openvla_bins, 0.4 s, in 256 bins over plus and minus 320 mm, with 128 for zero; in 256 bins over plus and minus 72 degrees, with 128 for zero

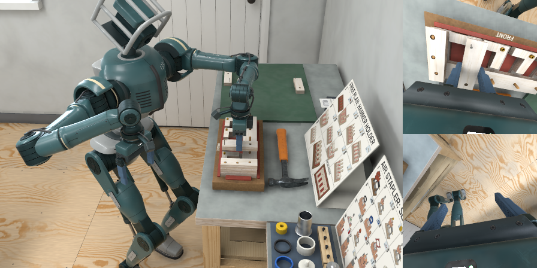R -197 111 1365, 3 82 57, -58 47 -66, 110. L 136 36 1581, 3 82 57, 10 -57 82, 37. Base. Camera 1899, -3 -82 -56

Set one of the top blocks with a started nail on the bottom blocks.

128 128 128 128 128 128 255 128 131 130 128 128 128 65 128 128 128
